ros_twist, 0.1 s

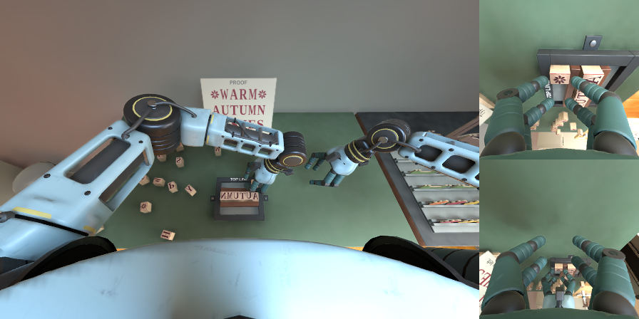R 343 -256 91, -2 39 -92, -100 -7 0, 38, tips 19 -27 131, 19 27 131, -19 28 131, -19 -28 131. L 334 -43 53, -1 39 -92, -100 -1 0, 32, tips 19 24 131, 19 -24 131, -19 -15 129, -19 17 129. Base. Head 0 60. Camera 119 -3 585, 50 0 -87, 0 -100 0

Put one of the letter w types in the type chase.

right_twist: {linear: {x: 0.000, y: 0.000, z: 0.000}, angular: {x: 0.00, y: 0.00, z: 0.00}}
right_gripper: {position: 0.039}
right_thumb: {thumb_x: 0.000, thumb_y: 0.000, thumb_z: 0.000}
right_index: {index_x: 0.000, index_y: 0.000, index_z: 0.000}
right_middle: {middle_x: 0.000, middle_y: 0.000, middle_z: 0.000}
right_ring: {ring_x: 0.000, ring_y: 0.000, ring_z: 0.000}
left_twist: {linear: {x: 0.018, y: 0.035, z: 0.081}, angular: {x: 0.00, y: 0.01, z: 0.04}}
left_gripper: {position: 0.032}
left_thumb: {thumb_x: 0.000, thumb_y: 0.015, thumb_z: -0.001}
left_index: {index_x: 0.000, index_y: -0.022, index_z: 0.004}
left_middle: {middle_x: 0.000, middle_y: -0.033, middle_z: 0.006}
left_ring: {ring_x: 0.000, ring_y: 0.032, ring_z: 0.006}
cmd_vel: {linear: {x: 0.000, y: 0.000}, angular: {z: 0.00}}
head: {pan: 0.00, tilt: 0.00}
